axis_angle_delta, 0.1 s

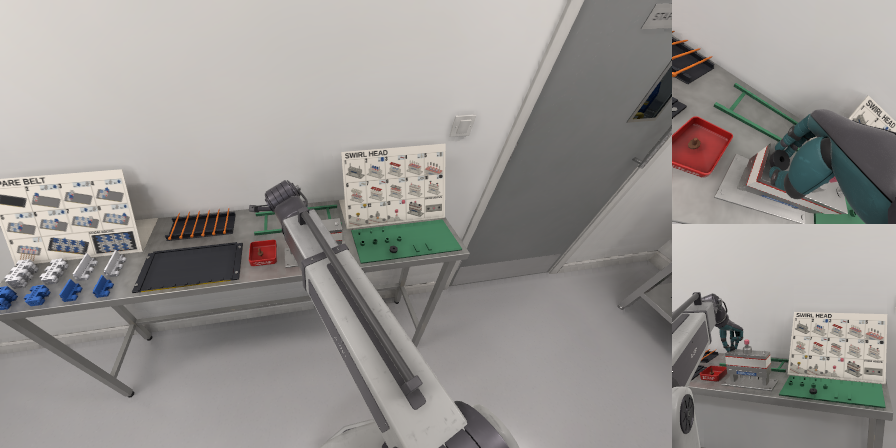R 716 158 163, 1 0 -100, 97 -23 1, 22, tips 15 30 122, 23 66 123, 6 67 123, -9 31 77, -18 32 69. Base. Head -12 43. Camera 35 155 786, 72 -15 -68, -21 -98 0

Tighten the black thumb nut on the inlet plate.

position: 0.0 0.0 0.0; rotation: -0.04 -0.02 -1.00 1.5; gripper: 0.6; thumb: 0.5 3.5 -1.8; index: -0.3 -2.1 -0.6; middle: -0.1 -1.9 -0.8; ring: 0.0 -0.1 -0.3; little: 0.2 -0.1 -0.4
base: 0.0 0.0 0.0
